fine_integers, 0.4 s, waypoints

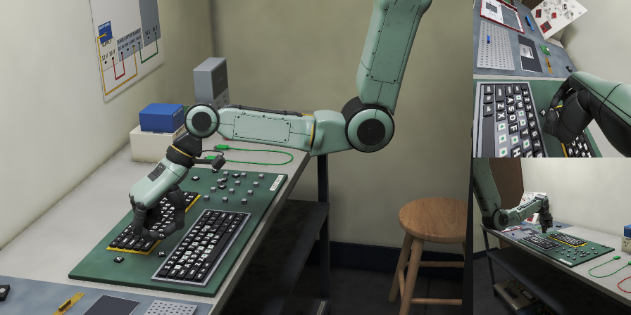R 530 290 52, 1 0 -100, 63 78 0, 3, tips 22 39 129, 24 68 131, 8 54 76, -13 51 68. Camera -204 1417 782, 40 -83 -39, -91 -41 -7
52981,28953,5212,10422,29499,9,324,2239,3883,12922,2446,6840,13075,829,5395,7617,-1344,5139,6761

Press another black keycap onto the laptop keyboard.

47960,26706,4212,2392,31309,0,12,2348,4560,12642,2544,6289,12803,832,5318,7683,-1340,5059,6811
